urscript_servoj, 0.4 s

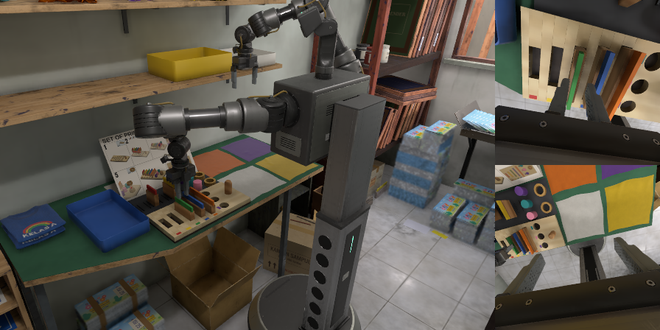R joints 153 -8 -134 95 -26 57 -158, 456 7 490, 0 0 -100, 0 -100 0, 110. L joints 96 65 -122 122 -66 -12 -35, 375 421 122, 0 0 -100, 2 -100 0, 26. Torso joints 819. Base. Camera -699 1100 895, 64 -62 -46, -69 -72 2
servoj([2.6738, -0.1397, -2.3445, 1.6653, -0.4526, 1.0007, -2.7517]) # right
rq_move(0) # right
servoj([1.6697, 1.1362, -2.1300, 2.1276, -1.1473, -0.2078, -0.6112]) # left
rq_move(194) # left
set_torso([0.819])
set_base([0.000, 0.000, 0.0000])

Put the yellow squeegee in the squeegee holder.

servoj([2.6743, -0.1386, -2.3438, 1.6681, -0.4525, 0.9986, -2.7508]) # right
servoj([1.6758, 0.9531, -2.1113, 1.9048, -1.1261, -0.0891, -0.6313]) # left
set_base([0.000, 0.000, 0.0001])
